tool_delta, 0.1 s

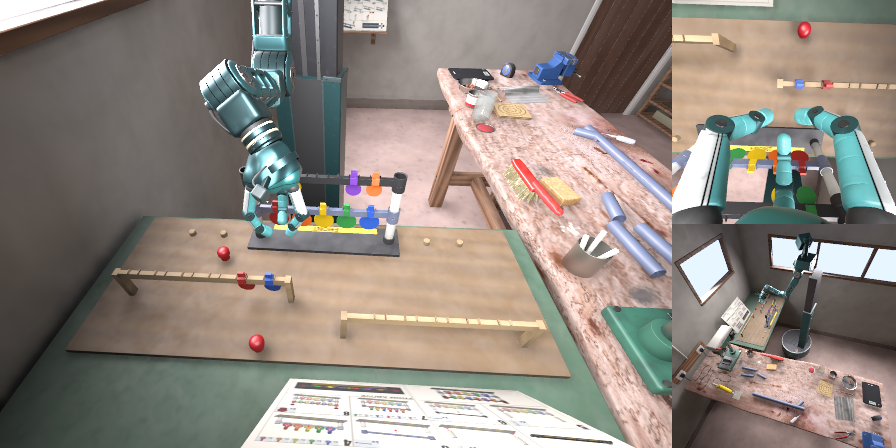R -103 404 401, 0 99 -16, -86 8 51, 30, tips 0 -23 152, 20 12 152, -20 12 152. Base. Camera 612, 0 71 71, 100 -1 0

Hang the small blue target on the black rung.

R515511533500501503501t500500500i500500500m501500500 B500500500
